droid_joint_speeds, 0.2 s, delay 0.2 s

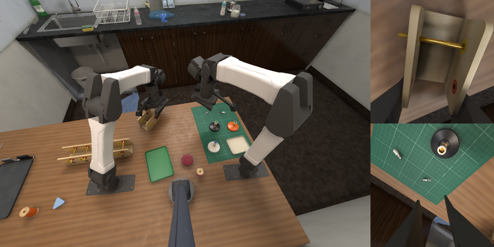R joints 33 3 97 68 102 -21, 336 -180 144, 28 -6 -96, -76 60 -26, 34. L joints 28 36 76 69 91 -8, 396 130 39, -1 2 -100, 59 81 1, 60. Camera -88 -7 634, 57 -6 -82, -10 -100 0

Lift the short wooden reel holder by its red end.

[0.81, -0.33, 0.30, -0.23, 0.28, -0.41, 0.55, 0.00, -0.01, -0.42, 0.45, -0.08, 0.32, 0.34]
